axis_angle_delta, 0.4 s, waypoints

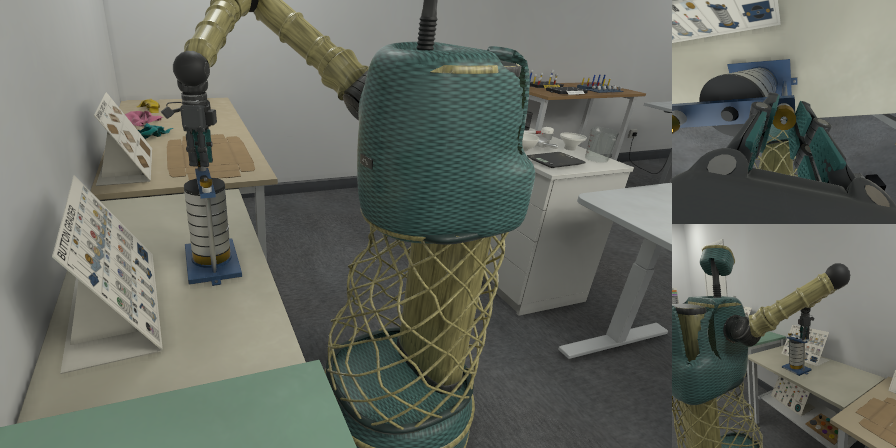R 585 -232 285, 0 1 -100, -49 -87 -1, 25. Base. Camera 812 995 698, -42 -79 -45, -89 45 4

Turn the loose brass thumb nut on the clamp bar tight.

position: 0.0 0.0 0.1; rotation: -0.01 0.01 -1.00 49.5; gripper: 0.0
base: 0.0 0.0 0.0
